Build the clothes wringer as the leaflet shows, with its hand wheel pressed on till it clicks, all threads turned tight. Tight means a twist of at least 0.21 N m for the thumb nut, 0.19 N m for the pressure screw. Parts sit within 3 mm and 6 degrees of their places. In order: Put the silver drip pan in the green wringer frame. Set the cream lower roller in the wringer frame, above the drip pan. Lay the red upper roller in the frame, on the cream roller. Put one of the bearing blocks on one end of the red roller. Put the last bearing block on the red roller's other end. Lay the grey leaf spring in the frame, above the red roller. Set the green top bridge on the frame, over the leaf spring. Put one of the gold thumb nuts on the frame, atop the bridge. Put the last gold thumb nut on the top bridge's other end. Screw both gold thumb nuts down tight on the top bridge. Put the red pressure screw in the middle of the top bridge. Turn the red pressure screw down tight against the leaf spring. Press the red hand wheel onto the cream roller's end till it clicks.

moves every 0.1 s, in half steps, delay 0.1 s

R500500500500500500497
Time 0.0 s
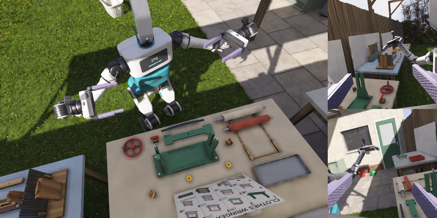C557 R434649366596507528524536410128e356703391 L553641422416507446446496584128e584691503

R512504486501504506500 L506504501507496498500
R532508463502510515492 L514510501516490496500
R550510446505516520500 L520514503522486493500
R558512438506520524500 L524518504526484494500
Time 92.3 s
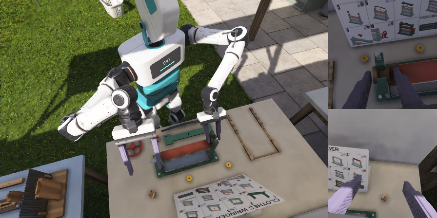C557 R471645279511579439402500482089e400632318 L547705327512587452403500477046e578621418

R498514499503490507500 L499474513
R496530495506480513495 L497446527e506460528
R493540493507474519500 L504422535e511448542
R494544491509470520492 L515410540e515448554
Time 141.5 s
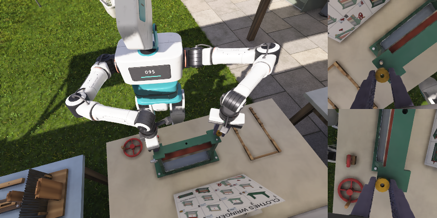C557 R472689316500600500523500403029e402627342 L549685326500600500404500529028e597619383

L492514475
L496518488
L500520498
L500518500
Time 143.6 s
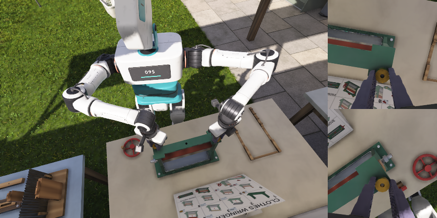C557 R473689316500600500421500561029e403619344 L548689322500600500592500539027e597624379

hold
hold
L500500500500502500500
R504500499 L497500496
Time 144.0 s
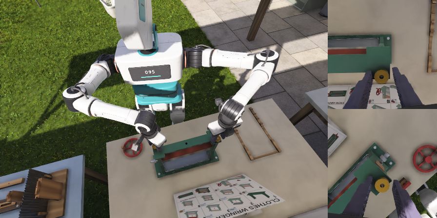C557 R473690316499600500424499564044e403619343 L549690322500600500594500535044e597625379

R519500505 L495500481
R534500509 L491500467
R537500506 L489500465
R534500499 L484500472
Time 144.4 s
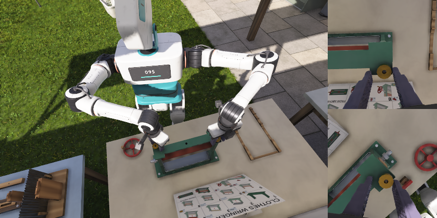C557 R476690317499600500423499564044e406619343 L547690318500600500594500534044e595624376

R534500483 L470500476
R526500472498500498500 L459500486e478486477
R514500470 L462500502
R501500467 L470500517
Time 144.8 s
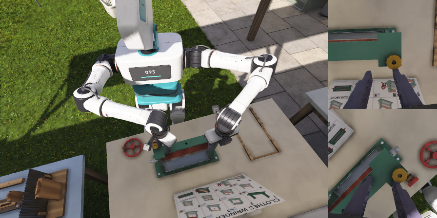C557 R484690315499600501424499564044e415621343 L542690313501600500594499534044e590622371

R484500464 L475500532
R471500468 L481500545
R469498472 L491500546
R468500479 L498500543
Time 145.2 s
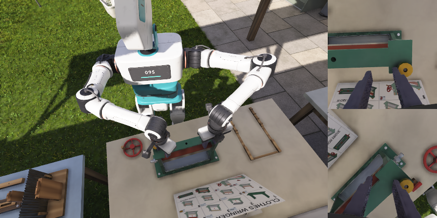C557 R482690308500600500424500565043e415622343 L537690318500600499594501533043e591622371

R464500491 L511500535
R465500507 L527500532
R469500521 L540500520
R478500528 L543500505
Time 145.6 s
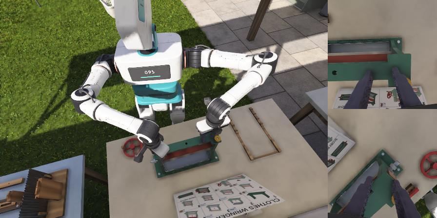C557 R474690306500600499424501565043e407621343 L538690325499600500594501534044e595623377

R493500533 L535500493
R510500537 L531500475
R524500537 L523500462
R533500533 L516500457
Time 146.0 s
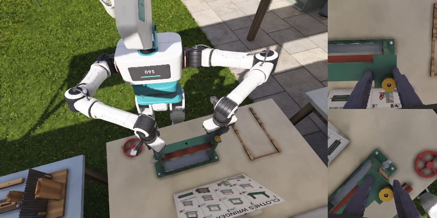C557 R472690313499600499423499564044e405620343 L545690324500600501594500535044e596624378

R534500525 L508500460
R535500515 L499500464e483486480
R538500500 L485500468498500500500e481484479
R536500482 L470500474e480492475
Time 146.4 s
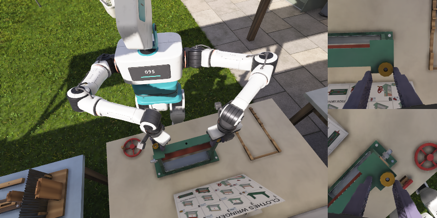C557 R479690318498600500423499564044e410620343 L547690316501600501594499534045e593622374

R524500472 L460500488
R514500472 L462500502
R499500466 L468500517
R484500464 L475500532
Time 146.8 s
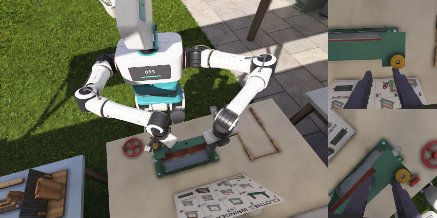C557 R484690313499600501424499565044e416621343 L541690313501600500594500534044e590622370

R473500468 L482500543
R469500470 L491500546
R466500479 L500500542
R466500489 L510500537
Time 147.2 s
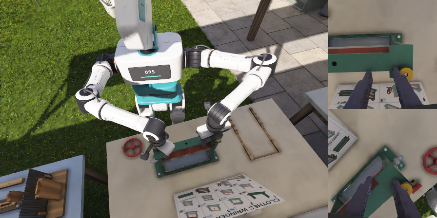C557 R480690307500600500424500564043e414622342 L536690320500600499594501534043e591622372

R463500510 L527500530
R467500525 L540500520
R480500527 L541500506
R493500533 L535500493
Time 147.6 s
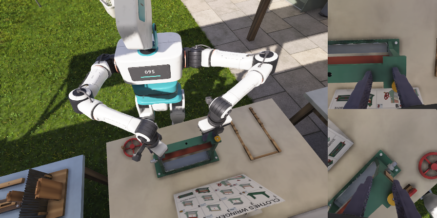C557 R472690307500600499424500564043e405621343 L541690326499600501594500534043e596624378

R509500535 L529500475
R524500535 L523500464
R527500528 L515500463
R520498523 L512500472e493492493
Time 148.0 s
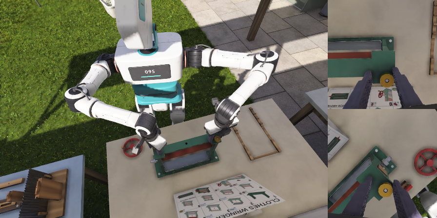C557 R473690313499600499423499564044e405620343 L546690323500600501594500535044e596625378

R499498522 L523500490
R477500522 L532500513
R468500503 L519498530
R475500484 L497498531
